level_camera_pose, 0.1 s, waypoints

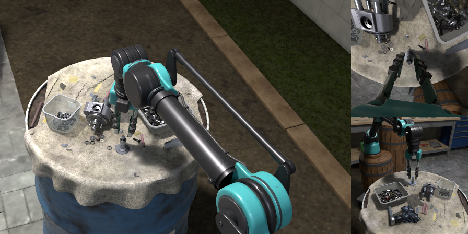R -51 934 913, -3 100 6, 98 4 -21, 28. Camera 1009, 7 69 72, 99 -11 0
R487733478497600506598504479028

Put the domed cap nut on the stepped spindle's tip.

R485739489493599512590512458021
